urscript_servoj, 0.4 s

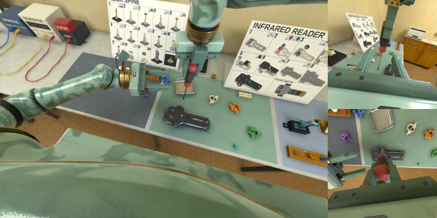R joints 115 10 -105 97 -100 92 -140, 422 5 1052, -1 -1 -100, 26 -97 0, 28. L joints 25 55 -45 120 139 -29 105, 405 81 1010, 27 -96 -7, -96 -27 -2, 50. Torso joints 346. Base. Camera 124 16 1362, 43 11 -90, 25 -97 0
servoj([2.0048, 0.1815, -1.8280, 1.6986, -1.7511, 1.6124, -2.4412]) # right
rq_move(189) # right
servoj([0.4408, 0.9531, -0.7816, 2.0889, 2.4182, -0.5144, 1.8350]) # left
rq_move(139) # left
set_torso([0.346])
set_base([0.000, 0.000, 0.0000])

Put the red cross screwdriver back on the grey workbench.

servoj([2.0046, 0.1818, -1.8278, 1.6996, -1.7515, 1.6126, -2.4395]) # right
rq_move(255) # right
servoj([0.5600, 0.8715, -0.9174, 2.0598, 2.2802, -0.4237, 1.9147]) # left
